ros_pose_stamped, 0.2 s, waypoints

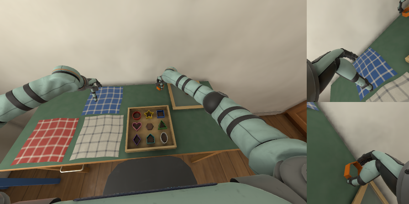R 661 -109 854, 0 0 -100, 97 22 0, 46, tips 13 9 105, 18 67 105, 3 67 105. L 501 252 998, 0 0 -100, -100 0 0, 81, tips 13 10 103, 18 -89 104, 3 -90 105. Base. Head -5 50. Camera 105 -5 1423, 59 -6 -81, -9 -100 1
right_pose: {position: {x: 0.6612, y: -0.1090, z: 0.8543}, orientation: {x: -0.623, y: -0.782, z: 0.001, w: 0.001}}
right_gripper: {position: 0.0455}
right_thumb: {thumb_x: 0.0130, thumb_y: 0.0087, thumb_z: 0.1046}
right_index: {index_x: 0.0181, index_y: 0.0670, index_z: 0.1051}
right_middle: {middle_x: 0.0032, middle_y: 0.0667, middle_z: 0.1054}
left_pose: {position: {x: 0.5011, y: 0.2522, z: 0.9975}, orientation: {x: 0.707, y: -0.707, z: 0.000, w: 0.003}}
left_gripper: {position: 0.0806}
left_thumb: {thumb_x: 0.0127, thumb_y: 0.0104, thumb_z: 0.1033}
left_index: {index_x: 0.0178, index_y: -0.0890, index_z: 0.1043}
left_middle: {middle_x: 0.0034, middle_y: -0.0895, middle_z: 0.1052}
base: {forward: 0.0000, left: 0.0000, turn_left: 0.000}
head: {pan: -0.088, tilt: 0.872}

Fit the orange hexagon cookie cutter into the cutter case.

right_pose: {position: {x: 0.6363, y: -0.1007, z: 0.8738}, orientation: {x: -0.600, y: -0.800, z: 0.000, w: 0.002}}
right_gripper: {position: 0.0310}
right_thumb: {thumb_x: 0.0135, thumb_y: 0.0223, thumb_z: 0.1035}
right_index: {index_x: 0.0179, index_y: 0.0594, index_z: 0.1042}
right_middle: {middle_x: 0.0033, middle_y: 0.0610, middle_z: 0.1043}
left_pose: {position: {x: 0.5009, y: 0.2520, z: 0.9977}, orientation: {x: 0.707, y: -0.707, z: 0.000, w: 0.002}}
base: {forward: 0.0002, left: -0.0001, turn_left: 0.000}
